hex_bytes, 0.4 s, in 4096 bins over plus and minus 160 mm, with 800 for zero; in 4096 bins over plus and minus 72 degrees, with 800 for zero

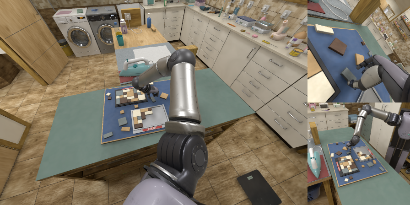R -4 585 507, 0 100 0, 91 0 42, 23, tips 13 14 105, 12 64 105, 6 37 62, -8 34 55. Base. Head -57 52. Camera 633, 0 79 61, 100 0 0

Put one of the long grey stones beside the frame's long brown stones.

7FF7F28EF801800815B6A800800800800800800800800800800800800800800800800800
